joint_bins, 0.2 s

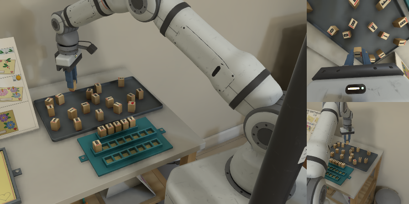R joints -25 57 62 0 61 151, 690 300 86, 0 0 -100, -81 58 0, 23. Torso joints 482. Base. Camera -284 480 670, 73 -38 -57, -43 -90 5

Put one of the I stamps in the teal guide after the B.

122 103 174 127 107 112 32 128 128 128 128
